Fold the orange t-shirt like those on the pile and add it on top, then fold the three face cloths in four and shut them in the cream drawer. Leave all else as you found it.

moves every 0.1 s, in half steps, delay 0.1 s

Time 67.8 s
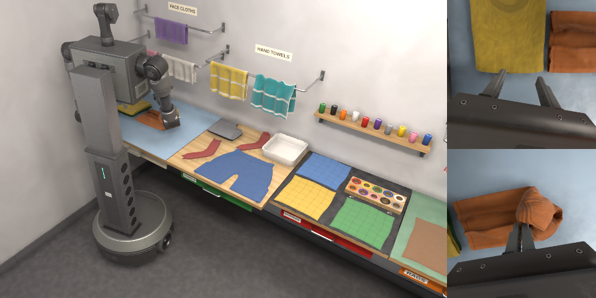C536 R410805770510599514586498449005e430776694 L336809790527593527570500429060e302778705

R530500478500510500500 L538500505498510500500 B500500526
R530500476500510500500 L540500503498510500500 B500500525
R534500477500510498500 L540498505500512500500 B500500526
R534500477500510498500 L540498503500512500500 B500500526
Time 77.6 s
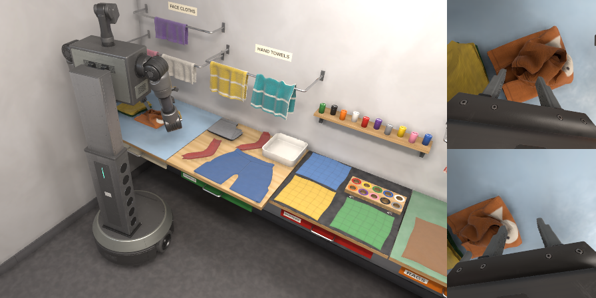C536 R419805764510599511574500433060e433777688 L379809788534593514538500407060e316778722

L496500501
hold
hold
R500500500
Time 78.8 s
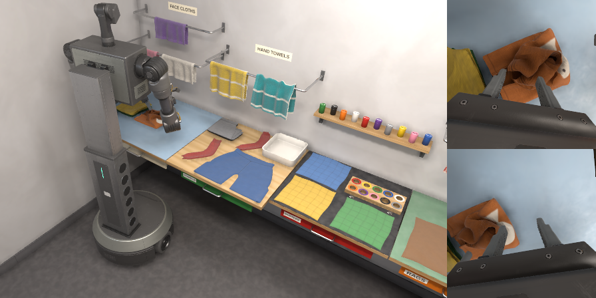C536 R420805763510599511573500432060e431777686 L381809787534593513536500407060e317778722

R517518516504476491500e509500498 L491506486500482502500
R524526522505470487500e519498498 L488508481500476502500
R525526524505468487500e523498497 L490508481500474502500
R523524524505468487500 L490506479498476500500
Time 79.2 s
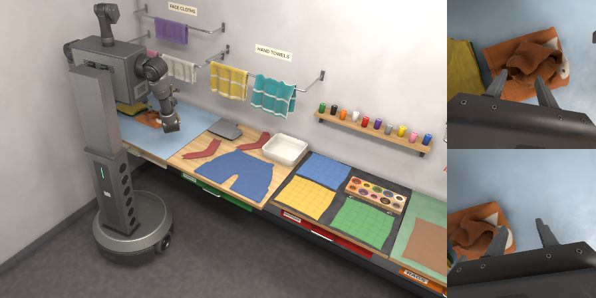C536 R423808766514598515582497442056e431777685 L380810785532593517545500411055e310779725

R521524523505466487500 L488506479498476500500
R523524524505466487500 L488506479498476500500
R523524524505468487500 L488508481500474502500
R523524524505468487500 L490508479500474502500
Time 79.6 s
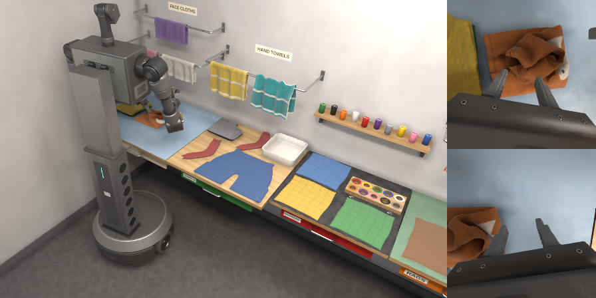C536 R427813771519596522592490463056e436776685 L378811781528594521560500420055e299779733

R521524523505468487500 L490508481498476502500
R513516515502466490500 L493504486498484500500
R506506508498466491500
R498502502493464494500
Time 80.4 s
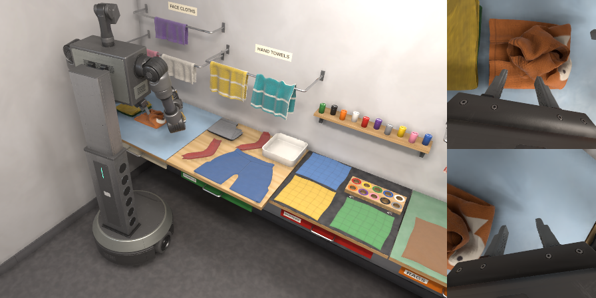C536 R431818776518594529597478510056e438776685 L376813777524594525573500431055e292777745

R500502500493464494500
R498502500493464494500
R498502502493464494500
R498502502492466492500
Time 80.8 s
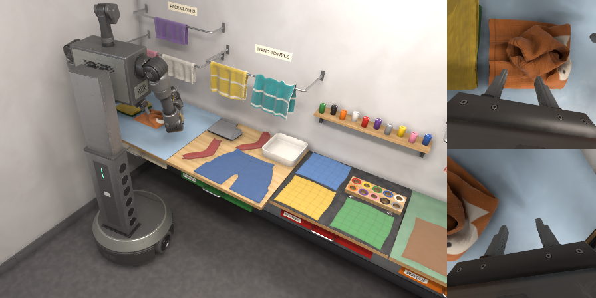C536 R431818776515594529590475535056e435777685 L376813777524594525573500431055e292777745

R498502502492466492500
R498502502494466492500
R498502502493464494500
R500502500491464494500
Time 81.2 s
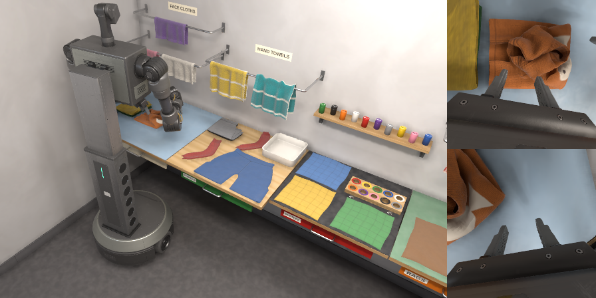C536 R430819776513595528577473557056e432777687 L376813777524594525573500431055e292777745

R498502500491464494500
R498500502494466492500
R500502502494464492500
R500502502491464494500
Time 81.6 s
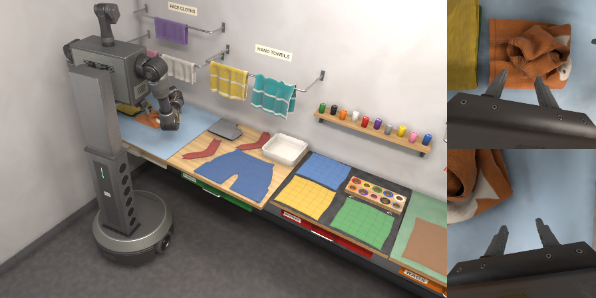C536 R430819776511596526559473576056e429777689 L376813777524594525573500431055e292777745

R498502500491464494500
R498500500494466492500
R498502500494464492500
R500502502493466494500
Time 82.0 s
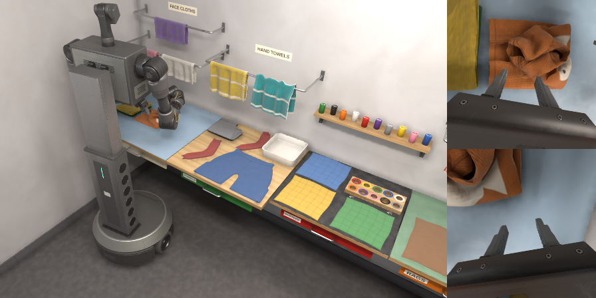C536 R430820777509597523536475590056e427776692 L376813777524594525573500431055e292777745

R500502502491464494500
R498502500491464494500
R498502500494464492500
R500502500494466492500
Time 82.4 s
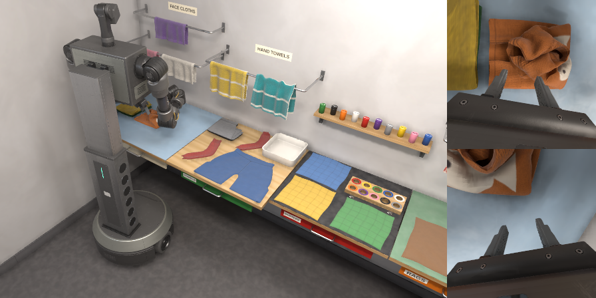C536 R429820777508598520511479597056e425775695 L376813777524594525573500431055e292777745

R500502500492464492500
R498502500491464494500
R498502502493466494500 L500500498
R490502506494466499500 L510502490502498500500
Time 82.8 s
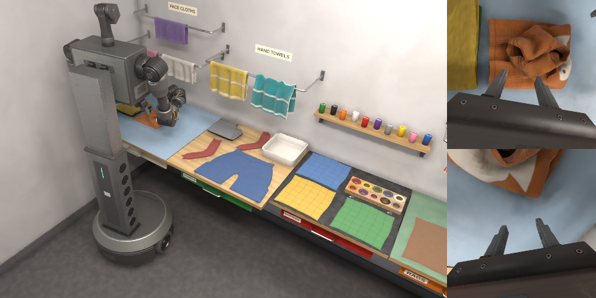C536 R429821777509598517485484598056e424775698 L376813777524594525573500431055e292777745

R483504511496466501500 L523504481503496503500
R479506512497466503500 L529506474503494503500
R479506512497468505500 L529506474503494503500
R477504511497468505500 L529504470504494501500
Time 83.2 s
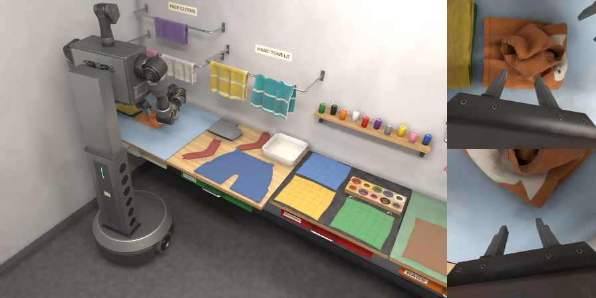C536 R426821778505599516462487592056e422773702 L379814774522594527574502433055e294775754

R477504513497466505500 L529504470506494501500
R477504511497466505500 L529504470506494501500
R479504512497466505500e502482535 L530504474503494503500
R479504512497466505500 L531504472503494503500
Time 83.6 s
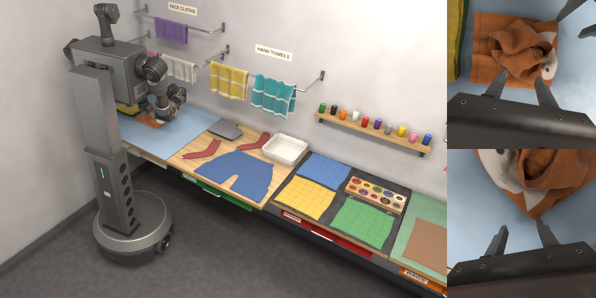C536 R422822781498599514442488581056e420771707 L385815768519593532577506437055e302771765

R479504512495468503500 L529504472503494503500
R477506509495468505500 L529504472506494501500
R477504511497468505500 L527504471504494501500
R486502507497478503500e501492515 L519504482
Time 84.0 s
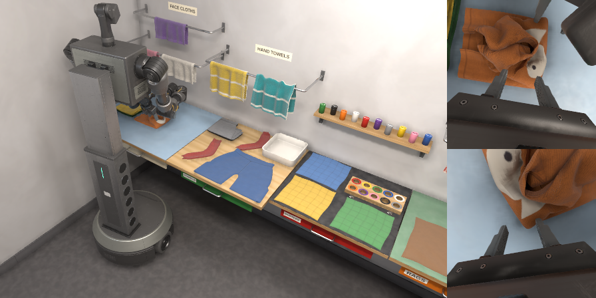C536 R417823783492599509425488565056e422768714 L392816763516592536580509441055e312768768

R495500503e497498503
Re496502499
L498498498500500500500
hold
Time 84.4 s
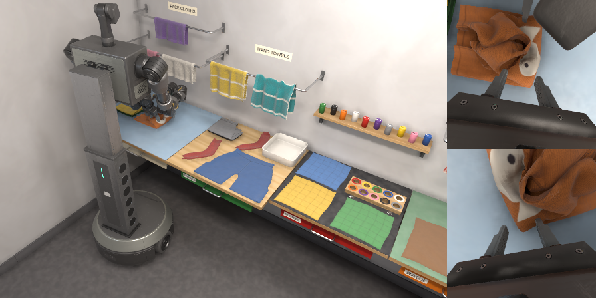C536 R415824784490599507419487558056e422766716 L394816760515592537581510442055e316768767

hold
hold
hold
hold
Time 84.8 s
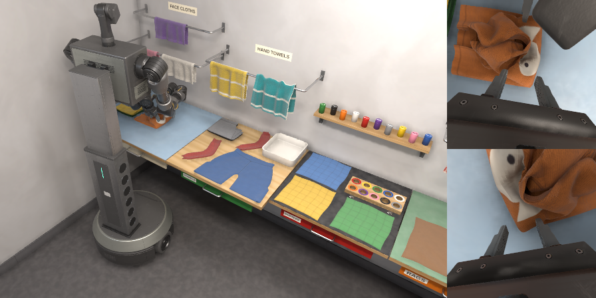C536 R415824784490599507420487558056e422767716 L394816760515592537581510442055e316768767

hold
hold
hold
hold
hold
hold
hold
hold
hold
L500500500
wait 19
R498506500 L505512497
R498512502 L508524494
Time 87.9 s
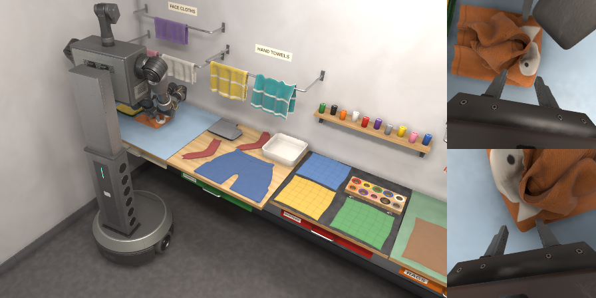C536 R415824784490599507420487558056e422767716 L394816760515592537581510442055e316768767

R498516502e515506489 L510532492
R500514502e509506488 L510530492
R498514502 L510530492
R498514502 L508530492
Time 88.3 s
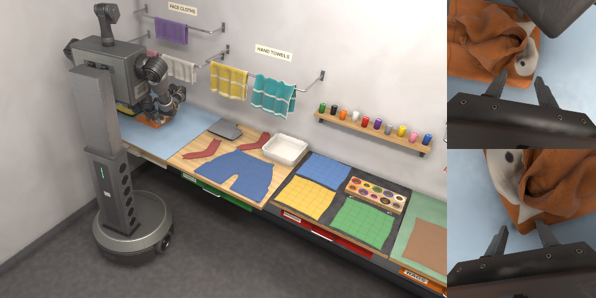C536 R415827784490599507420488558056e424767714 L396822759515592537581510442055e317770763

R498516502 L510532492
R498514502 L510528494
L505518495
R500504500
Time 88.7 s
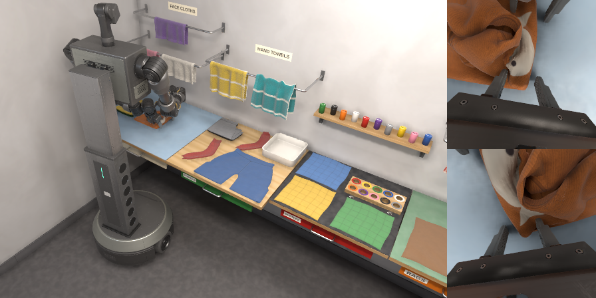C536 R414829784490599507420488558056e427767713 L398828758515592537581510442055e318772758

L500500500
hold
hold
R498502502500500500500 L497500503
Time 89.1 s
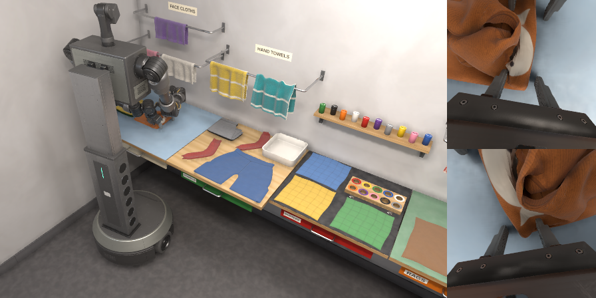C536 R415830785490599508420487558056e427767713 L398829757515591537581510442055e318772757

R493500505500500500492 L495500505500500500492
R490500506 L492500506
R490500506500500500484 L492500506500500500484
R492500506 L490500508
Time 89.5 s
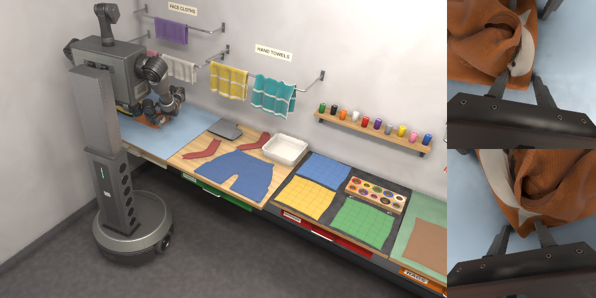C536 R413830785489599508420487558043e427767714 L397828758515591538581511442042e317772758

R493500505500500500490 L492500506500500500492
R492500506 L492500506
R492500506498500500493 L493500505500500500492
R492500506 L492500506
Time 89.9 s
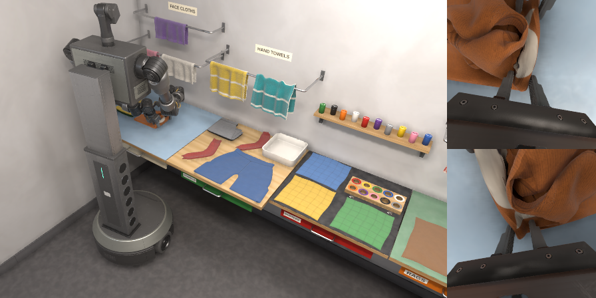C536 R412829787489599508420487558024e427767715 L395828759515591538581511442025e315772759

R493500505500500500490 L492502506498500500490
R493500505500500500490 L493502505498500500490
R495502503500500500493 L496502501500500500492
R498502502500500500493 L498502502500500500492
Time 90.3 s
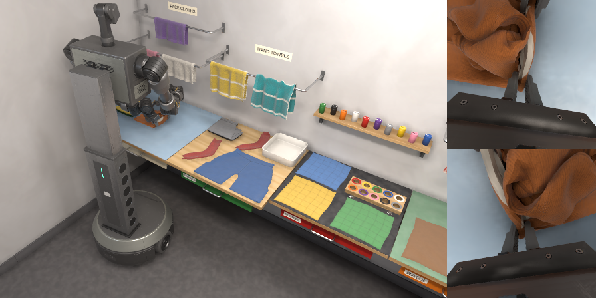C536 R410829787489599507420487558009e426766716 L394828760515592537581510442011e314772759

L500504502500500502495
L498504500500500502495
L500502500500500500495
hold
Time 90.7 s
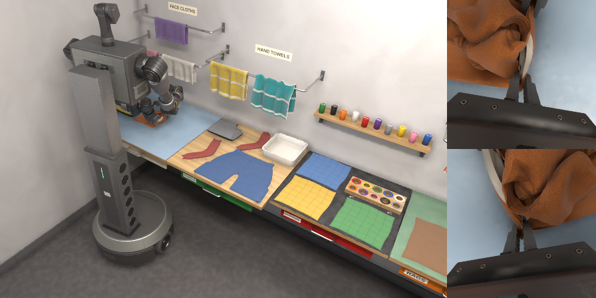C536 R410829787489599508420487558009e426766716 L394828760515591538581510442010e314772760

hold
R500500500
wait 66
R500502502
Re522490511
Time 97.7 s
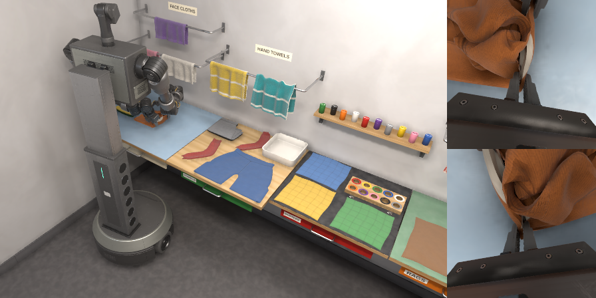C536 R410829787489599508420487558009e426766716 L394828760516591538581510442010e313772760

Re538482521
Re548478525
R500502500500500500500e546476525
Re546474525
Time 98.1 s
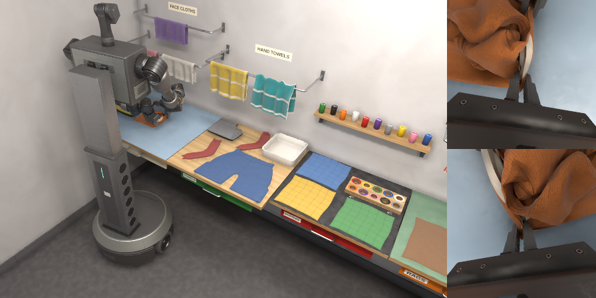C536 R410829788490599508419487558009e432763719 L394828760516591538581510442010e313772760

Re546470525
Re541470526
Re539468525
Re537466525
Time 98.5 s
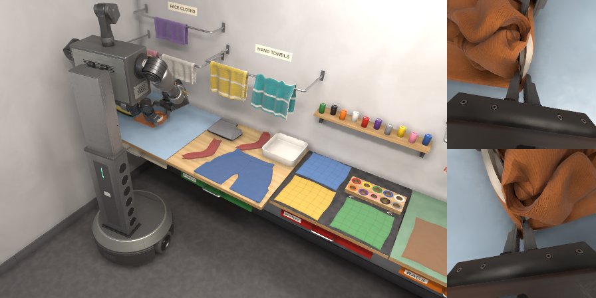C536 R410829788490599508419487558009e441758725 L394828760516591538581510442010e313772760

Re535462526
Re531462527
Re529462527
Re526460529
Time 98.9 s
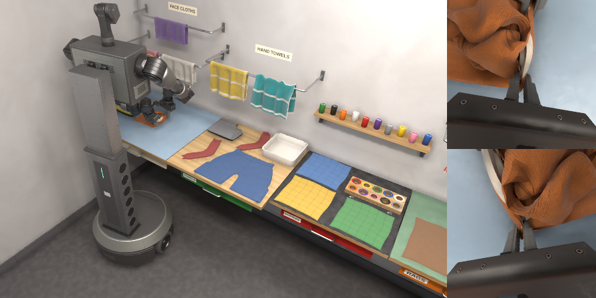C536 R410829788490599508419487558009e448750730 L394828760516591538581510442010e313771760

Re522458530
Re520456529
Re516456530
Re511454531
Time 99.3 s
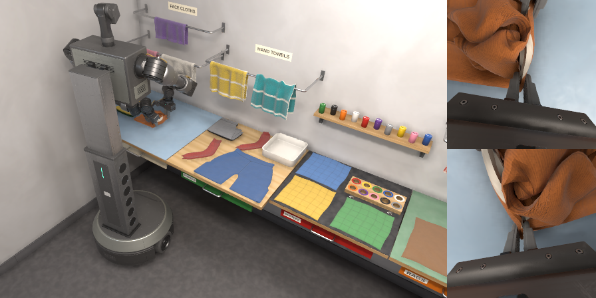C536 R410829788490599508419487558009e452742736 L394828760516591538581510442010e313772760

R510492494497500495500e508456528 L503496497496500499500
R522476484491500488500 L508486492491500496500
R530472478494506492500 L512480492492506498500
R532478477503516505500 L513482495503516507500
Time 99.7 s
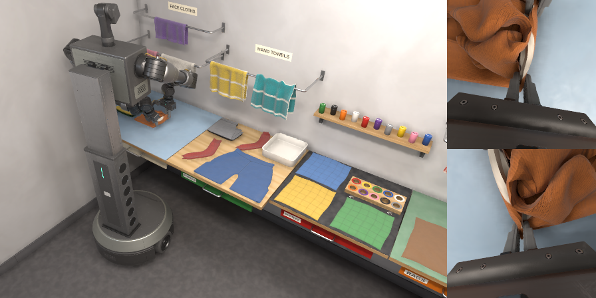C536 R413826786495600504419493558008e454734741 L395826760517592534581506442010e313772758

R537488473509524512500 L515486497509524516500
R537492473513526515500 L517490496512526519500
R534490475513526517500 L515490497512526519500
R534490477514526518500 L513490499512526519500
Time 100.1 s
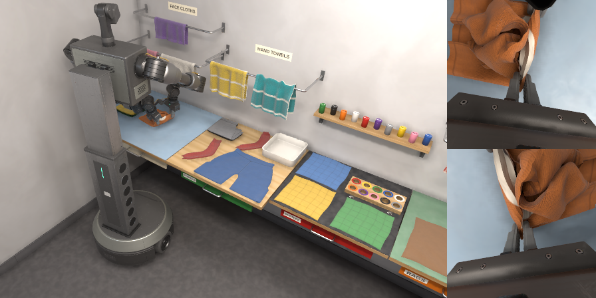C536 R420823781488598512431482570008e467735733 L398823759513592537570518430009e317771760

R532488478514526518500 L513488499510526519500
R534490477513526517500 L515488499510526519500
R532488478509528512500 L514488503508526518500
R523486481505530507500 L508486508503528515500
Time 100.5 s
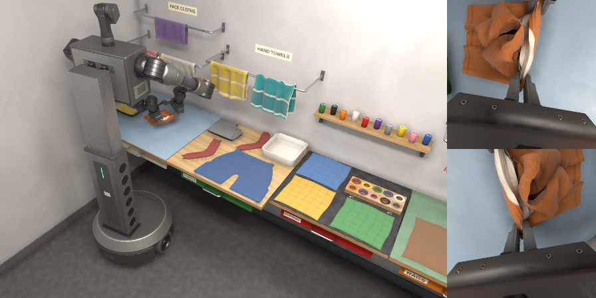C536 R427821776479595524447469579008e480737718 L401821759508591542553531421009e323769762

R512484482499532504500 L505484513497528512500
R508484483497530503500 L502484517496528509500
R510484484498530502500 L502486517496528509500
R512484482498530502500 L504486517498528510500
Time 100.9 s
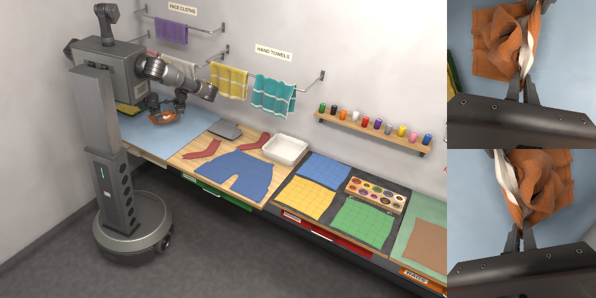C536 R430818773482594528466467588008e485738711 L402818762509592539534534412009e323769761

R512484482497530503500 L507484514498528510500
R514484483497530503500 L507484516498528510500
R512486482497530503500 L505484515495528511500
R510484482498530502500 L503484515495528511500
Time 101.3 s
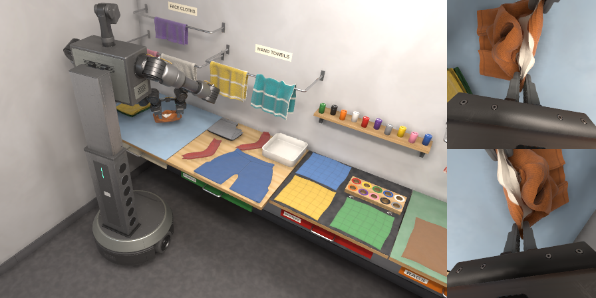C536 R432815769487595530487469594008e487738707 L403815765509593535514533407009e321771758

R512484482498532502500 L505484515495528511500
R514484483498530502500 L505486515498528510500
R509490486498522502500 L503488513498522508500
R504494493500512502500
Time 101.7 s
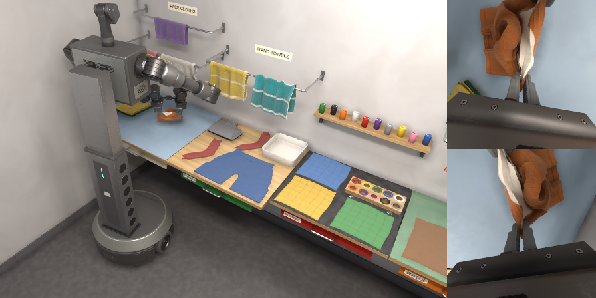C536 R435811766492595531507470595008e488738705 L404812768509595530493531405009e322772754

hold
hold
hold
hold
